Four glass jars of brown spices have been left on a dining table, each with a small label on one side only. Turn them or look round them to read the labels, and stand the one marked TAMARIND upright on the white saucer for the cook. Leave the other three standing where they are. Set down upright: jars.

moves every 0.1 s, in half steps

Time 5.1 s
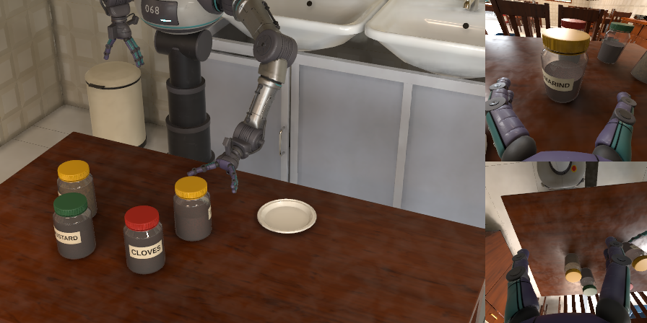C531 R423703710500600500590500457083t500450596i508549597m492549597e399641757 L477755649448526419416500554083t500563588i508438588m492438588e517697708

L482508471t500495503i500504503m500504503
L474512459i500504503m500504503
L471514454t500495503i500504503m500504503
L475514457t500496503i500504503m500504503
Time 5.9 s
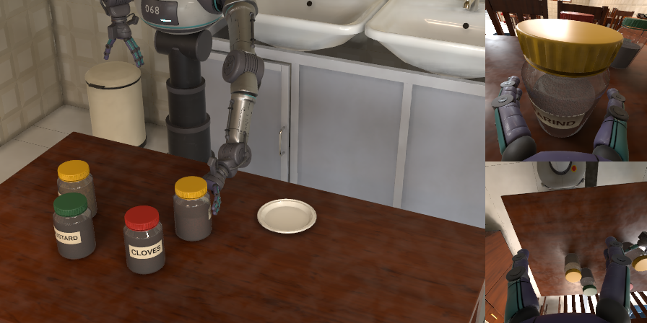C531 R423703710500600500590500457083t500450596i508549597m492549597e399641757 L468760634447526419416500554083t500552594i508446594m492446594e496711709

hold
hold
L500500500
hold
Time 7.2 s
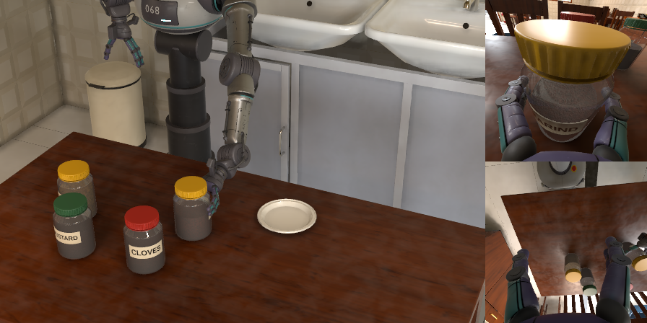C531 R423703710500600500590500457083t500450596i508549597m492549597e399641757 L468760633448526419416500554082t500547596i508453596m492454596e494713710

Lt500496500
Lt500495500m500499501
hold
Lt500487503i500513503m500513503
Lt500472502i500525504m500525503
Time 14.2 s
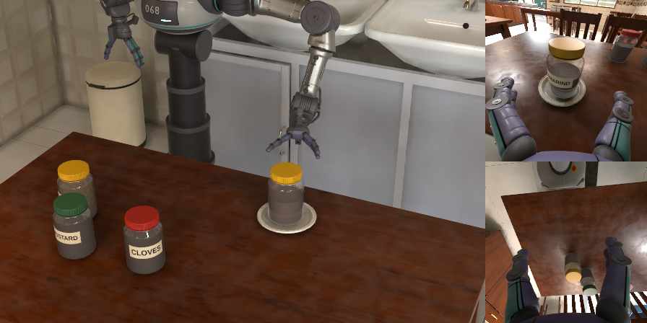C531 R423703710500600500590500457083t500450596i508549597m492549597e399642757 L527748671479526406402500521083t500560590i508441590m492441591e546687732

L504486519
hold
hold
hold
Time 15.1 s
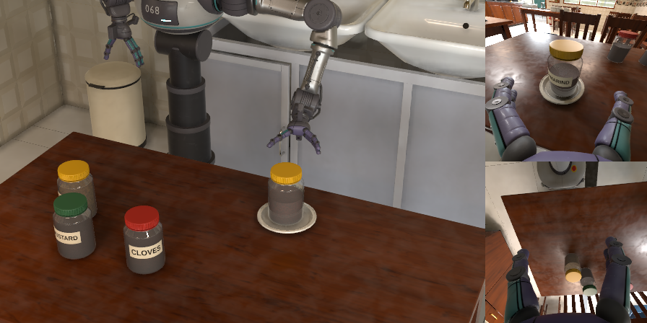C531 R423703710500600500590500457083t500450596i508549597m492549597e399642757 L527747673479526406402500522083t500560590i508441590m492441591e548686735

hold
hold
hold
hold
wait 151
done
